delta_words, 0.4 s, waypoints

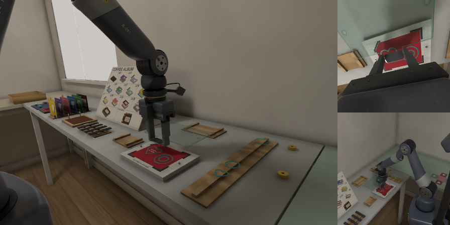R -45 229 565, 0 100 1, 69 0 -72, 55. Base. Camera 284, -2 25 97, 100 6 0

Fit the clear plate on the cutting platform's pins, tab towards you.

R left 57 down 5 near 71 tipaway 0 close 8 B500500500
